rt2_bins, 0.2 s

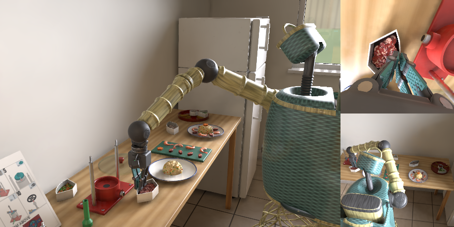R 623 410 51, 1 -1 -100, 100 3 1, 5. Base. Camera 35 1391 717, 40 -87 -30, -91 -42 0

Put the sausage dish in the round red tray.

0 128 126 150 128 128 130 255 128 128 128
